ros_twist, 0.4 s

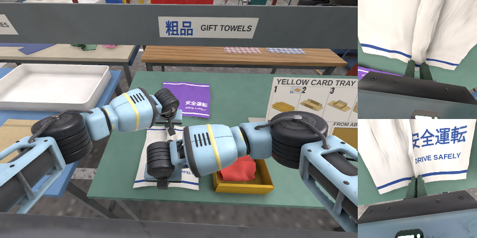R 358 61 814, 10 1 -99, 2 -100 0, 3. L 606 68 815, 23 0 -97, -2 100 0, 13. Base. Camera 142 4 1396, 67 3 -75, 5 -100 0

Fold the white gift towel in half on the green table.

right_twist: {linear: {x: 0.000, y: 0.006, z: 0.075}, angular: {x: 0.00, y: 0.00, z: 0.00}}
right_gripper: {position: 0.006}
left_twist: {linear: {x: -0.005, y: 0.004, z: 0.082}, angular: {x: 0.01, y: -0.02, z: 0.01}}
left_gripper: {position: 0.007}
cmd_vel: {linear: {x: 0.000, y: 0.000}, angular: {z: 0.000}}
